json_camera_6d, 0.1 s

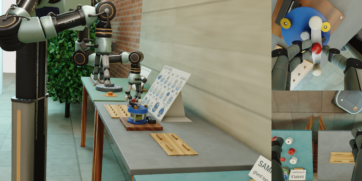R -118 -40 1146, -4 98 17, -30 -18 94, 126, tips 0 -75 146, 12 74 147, -12 74 147. L -14 48 1808, -7 98 18, -70 8 -71, 19, tips 0 19 146, 12 -17 147, -12 -17 147. Base. Camera 519, 7 -98 -18
{"right": {"position": [-0.118, -0.040, 1.146], "rotation": [-0.954, 0.009, -0.301, -0.297, -0.177, 0.938], "gripper": 0.126, "thumb": [0.000, -0.075, 0.146], "index": [0.012, 0.074, 0.147], "middle": [-0.012, 0.074, 0.147]}, "left": {"position": [-0.014, 0.048, 1.808], "rotation": [0.715, 0.178, -0.676, -0.696, 0.079, -0.714], "gripper": 0.019, "thumb": [0.000, 0.019, 0.146], "index": [0.012, -0.017, 0.147], "middle": [-0.012, -0.017, 0.147]}, "base": [0.000, 0.000, 0.000]}

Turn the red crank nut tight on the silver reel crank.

{"right": {"position": [-0.118, -0.040, 1.146], "rotation": [-0.954, 0.009, -0.301, -0.297, -0.178, 0.938], "gripper": 0.126, "thumb": [0.000, -0.075, 0.146], "index": [0.012, 0.074, 0.147], "middle": [-0.012, 0.074, 0.147]}, "left": {"position": [-0.013, 0.048, 1.807], "rotation": [0.950, 0.118, -0.288, -0.303, 0.146, -0.942], "gripper": 0.020, "thumb": [0.000, 0.019, 0.146], "index": [0.012, -0.018, 0.147], "middle": [-0.012, -0.018, 0.147]}, "base": [0.000, 0.000, 0.000]}
